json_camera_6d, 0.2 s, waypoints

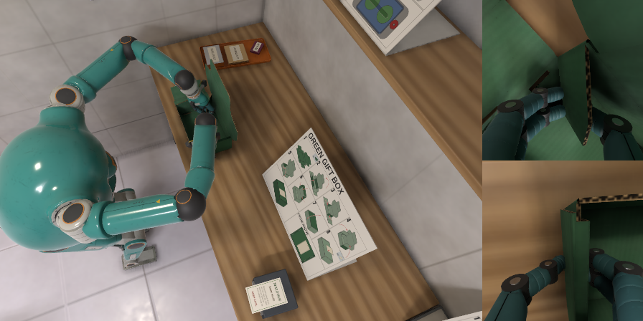R -124 -32 1263, -3 39 92, -36 -86 35, 5, tips 0 -3 145, 12 18 144, -12 20 143. L -146 -207 1369, 26 38 89, 88 28 -38, 0, tips 0 11 146, 12 -6 145, -12 -2 142. Base. Camera 1979, 3 -47 -88
{"right": {"position": [-0.124, -0.032, 1.263], "rotation": [-0.934, 0.317, -0.164, -0.356, -0.865, 0.354], "gripper": 0.005, "thumb": [0.000, -0.003, 0.145], "index": [0.012, 0.018, 0.144], "middle": [-0.012, 0.020, 0.143]}, "left": {"position": [-0.146, -0.207, 1.369], "rotation": [0.399, -0.879, 0.262, 0.878, 0.284, -0.384], "gripper": 0.000, "thumb": [0.000, 0.011, 0.146], "index": [0.012, -0.006, 0.145], "middle": [-0.012, -0.002, 0.142]}, "base": [0.000, 0.000, 0.000]}

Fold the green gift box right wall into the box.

{"right": {"position": [-0.121, -0.042, 1.269], "rotation": [-0.928, 0.331, -0.168, -0.371, -0.856, 0.361], "gripper": 0.000, "thumb": [0.000, -0.004, 0.145], "index": [0.012, 0.019, 0.144], "middle": [-0.012, 0.021, 0.143]}, "left": {"position": [-0.147, -0.198, 1.382], "rotation": [0.406, -0.873, 0.271, 0.880, 0.294, -0.373], "gripper": 0.000, "thumb": [0.000, -0.001, 0.141], "index": [0.012, -0.001, 0.143], "middle": [-0.012, -0.001, 0.144]}, "base": [0.000, 0.000, 0.000]}
